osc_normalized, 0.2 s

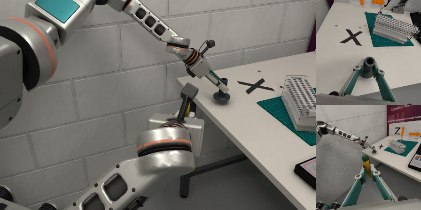R 619 202 286, -15 91 -38, 99 16 0, 14. L 608 763 74, 64 34 -69, 47 -88 0, 28. Camera 786 -393 716, -31 78 -54, 93 37 1

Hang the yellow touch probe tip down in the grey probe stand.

[-0.015, 0.037, 0.029, -0.003, 0.003, -0.024, 1.00, -0.004, -0.273, 0.084, 0.002, -0.002, -0.160, 1.00]
